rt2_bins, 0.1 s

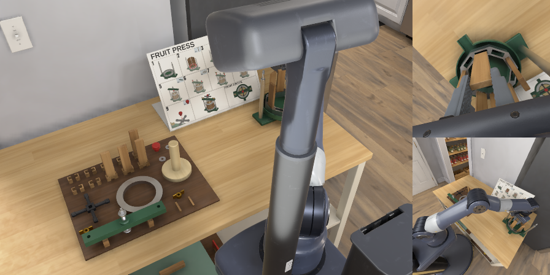R 575 -390 184, 2 -1 -100, 34 94 0, 29. Base. Camera -340 419 1041, 65 -32 -68, -48 -88 -4

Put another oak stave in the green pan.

0 128 128 126 128 128 128 213 128 128 128
